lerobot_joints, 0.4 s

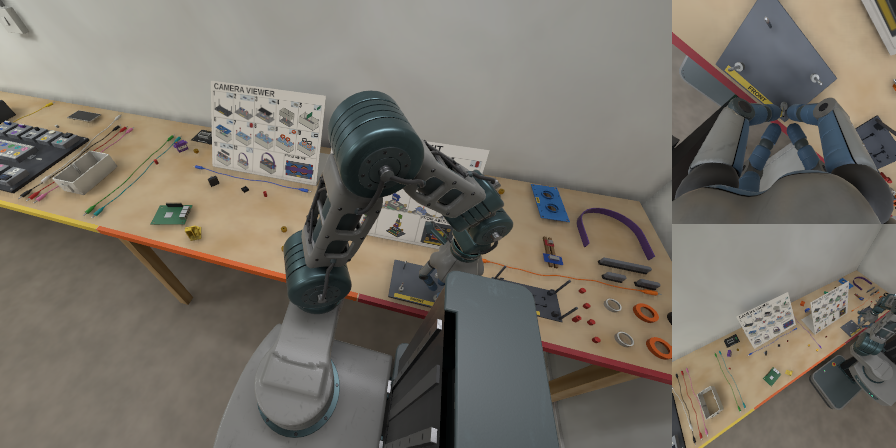R joints 87 66 10 126 0 43 27, -203 -303 71, 0 0 -100, -100 0 0, 19, tips 0 -19 157, 19 0 157, 0 19 157, -19 0 157. Torso joints 553. Base. Head -74 50. Camera -40 89 720, 17 -61 -77, -96 -27 0
{"j1.pos": 86.8, "j2.pos": 66.4, "j3.pos": 10.2, "j4.pos": 126.4, "j5.pos": 0.1, "j6.pos": 43.3, "j7.pos": 26.8, "grip.pos": 12, "thumb_x.pos": 0.0, "thumb_y.pos": -19.1, "thumb_z.pos": 157.2, "index_x.pos": 19.1, "index_y.pos": 0.0, "index_z.pos": 157.1, "middle_x.pos": 0.0, "middle_y.pos": 19.0, "middle_z.pos": 157.1, "ring_x.pos": -19.0, "ring_y.pos": 0.0, "ring_z.pos": 157.2, "t1.pos": 553.1, "forward.pos": 0.0, "left.pos": 0.0, "turn_left.pos": 0.0, "pan.pos": -74.4, "tilt.pos": 50.3}

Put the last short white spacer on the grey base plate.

{"j1.pos": 86.8, "j2.pos": 66.3, "j3.pos": 9.6, "j4.pos": 126.0, "j5.pos": 0.1, "j6.pos": 44.6, "j7.pos": 26.8, "grip.pos": 13, "thumb_x.pos": 0.0, "thumb_y.pos": -19.7, "thumb_z.pos": 157.2, "index_x.pos": 20.0, "index_y.pos": 0.0, "index_z.pos": 157.1, "middle_x.pos": 0.0, "middle_y.pos": 19.9, "middle_z.pos": 157.4, "ring_x.pos": -19.5, "ring_y.pos": 0.0, "ring_z.pos": 157.4, "t1.pos": 553.1, "forward.pos": 0.0, "left.pos": 0.0, "turn_left.pos": 0.0, "pan.pos": -74.4, "tilt.pos": 50.3}
